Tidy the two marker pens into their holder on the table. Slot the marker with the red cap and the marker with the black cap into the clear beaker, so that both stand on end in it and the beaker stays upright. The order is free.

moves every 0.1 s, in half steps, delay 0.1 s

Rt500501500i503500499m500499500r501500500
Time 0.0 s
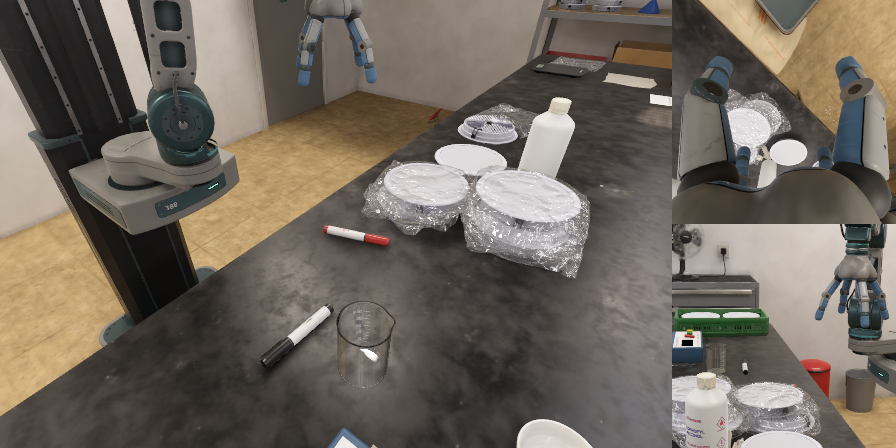C537 R499547452500600500562500578160t500407658i593500658m500593658r407500658e433494424

Rt500508501i516500492m500498500r502500500
Rt500530507i517500491m500481506r519500506
Rt500534506i517500490
Rt500534503i515500490m500481505r519500505
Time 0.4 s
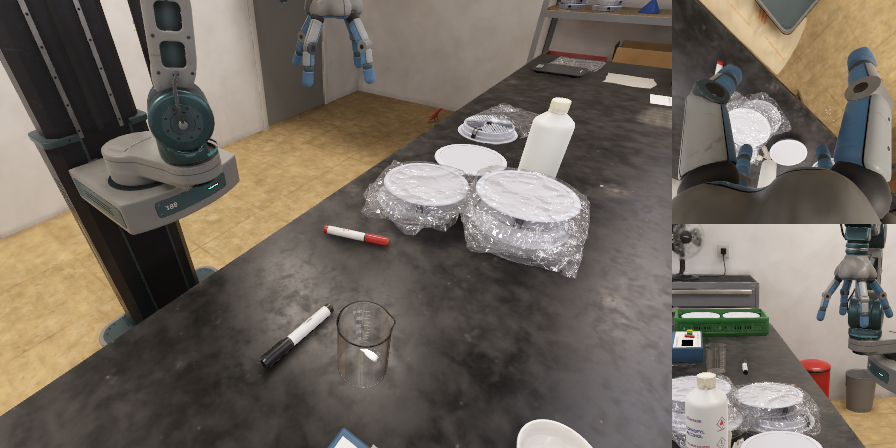C537 R499547452500600500562500578128t500433664i609500649m500580662r420500662e433494424

Rt500533498i513500490m500481503r519500503
Rt500528495i509500492m500481502r519500502
Rt500520494i506500495m500481501r519500501
Rt500510496i505500495m500481500r519500500
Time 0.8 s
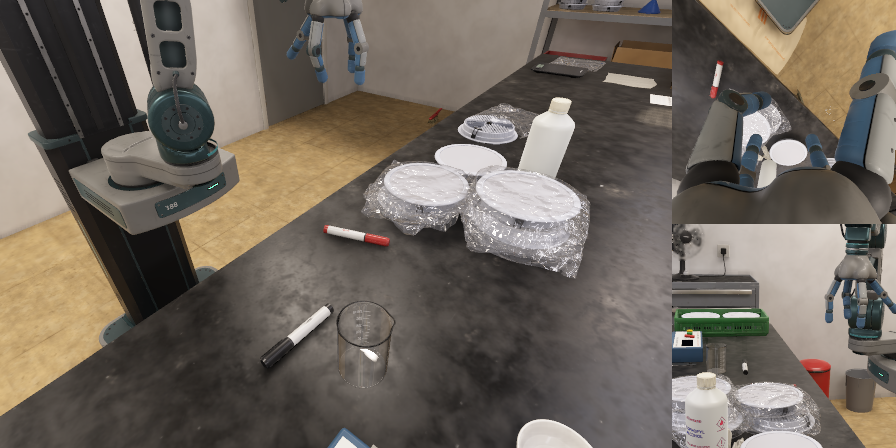C537 R499547452500600500562500578074t500467661i622500640m500561665r439500665e433494424

Ri505500495m500481499r519500499
Ri504500495m500485498r519500498
Rm500489498r519500497
Ri501500499m500492498r518500496
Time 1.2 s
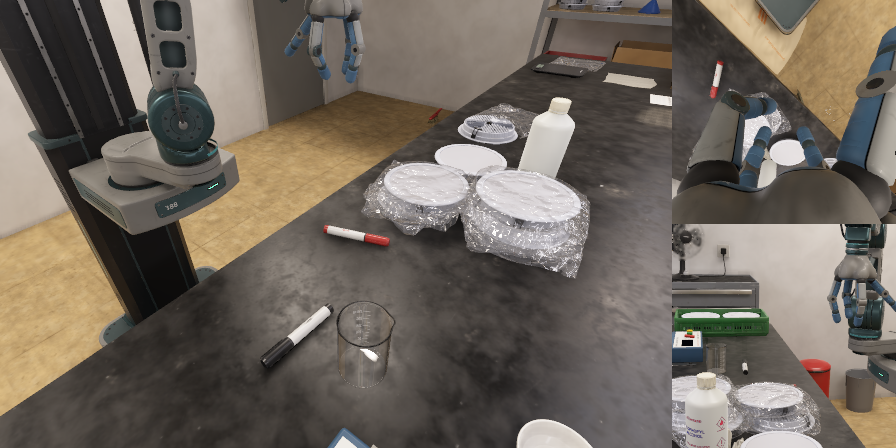C537 R499547452500600500562500578048t500473658i627500635m500540664r462500664e433494424

Ri499500501m500493498r518500495
R500508487501512498500m500494497r518500493
R500522466501530498500m500495497r517500493
R499528453504548493500m500496497r517500492e476500465
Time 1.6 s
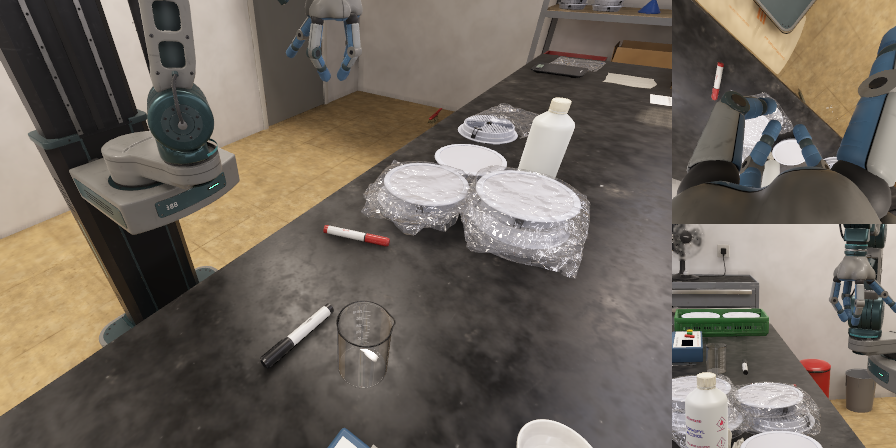C537 R499549451501600500567499574039t500473658i627500635m500532661r484500658e433494424

R499530453507562485500m500495497r516500491e459498457
R497530453508572482500r515500490e447496462
R498532455511576480500r515500489
R499534451513576481500r514500489
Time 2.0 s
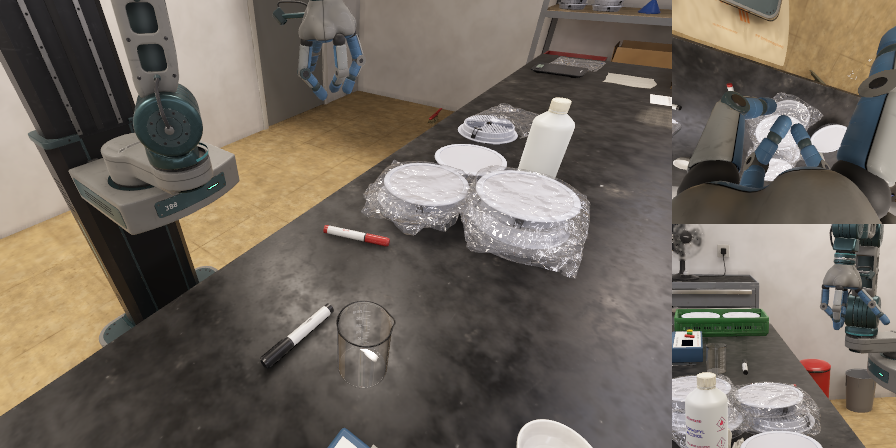C537 R499555441512599502593488535034t500473658i626500636m500527658r503500647e425493417

R498534449513576481500r513500488
R497536451513576479500r511500488
R497540451515576480500r508500490
R498540449515574480500r505500492
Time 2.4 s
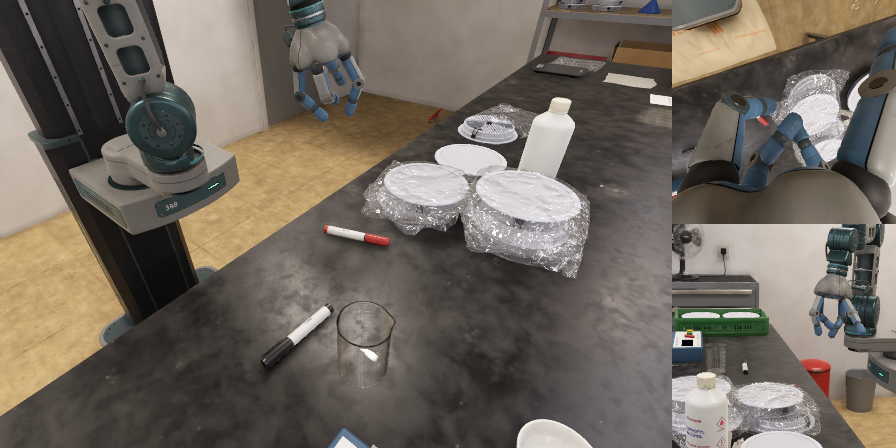C537 R499564429529596500592472471034t500473658i626500636m500526658r519500632e411494410

R500542449516574478500r503500493
R499544451518574477500r502500494
R497546451519574475500r502500494
R498546455518568477500r502500494e484504484
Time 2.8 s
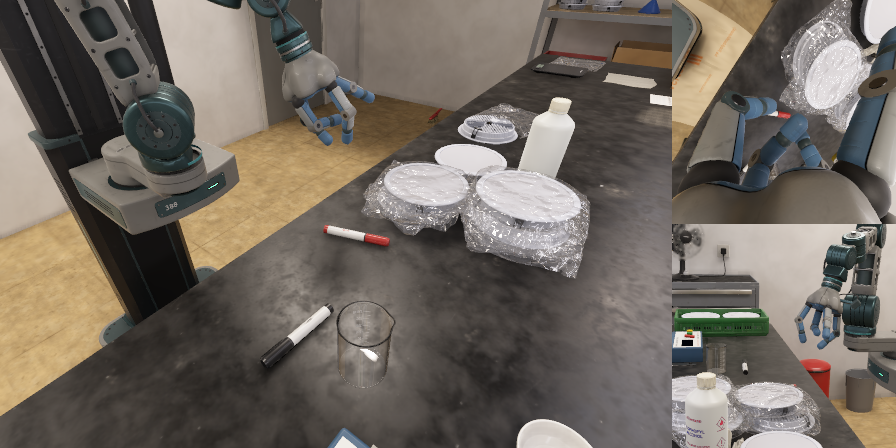C537 R499573419542591493562466429034t500473658i626500636m500526658r522500625e405495408

R498542461518558478500r501500494e497498478
R498536468515548480500r501500494e504496482
R497530476513538481500r501500494e506496487
R500528481512534483500r501500494e511494491
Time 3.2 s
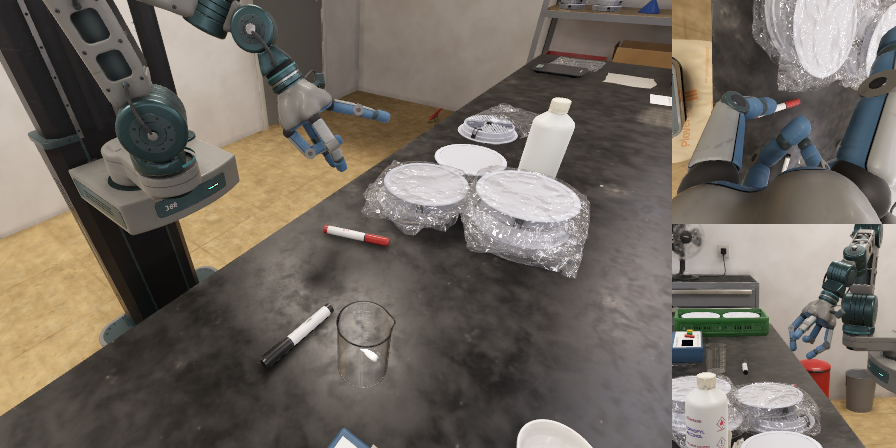C537 R499582410552584484519470407034t500473658i626500636m500526658r524500617e404495404

R501528479512534483500r500500494e517494493
R499532479513534481500r500500494e525492495
R498536480513536479500r500500494e529494501
R498540480516536476500r500500494
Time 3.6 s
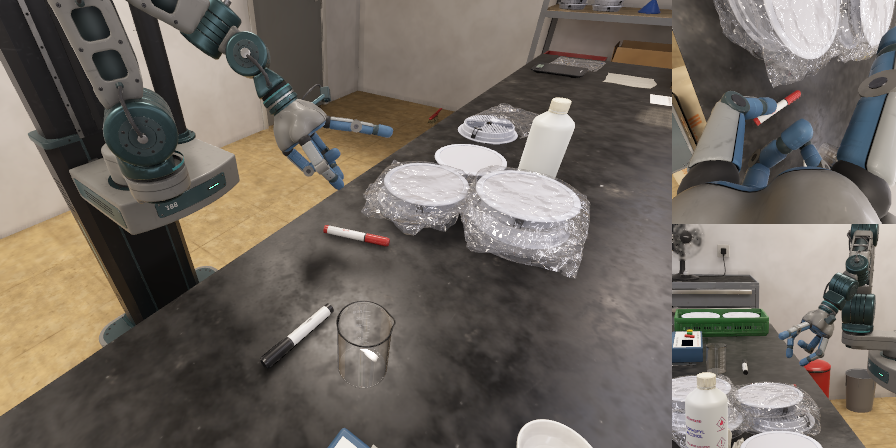C537 R499588406558578477491478403034t500473658i626500636m500526658r525500609e409493404

R499542483519536475500r500500494
R499542485518530478500r500500494
R497542489511522485500r499500494
R500534494507512492500r499500495
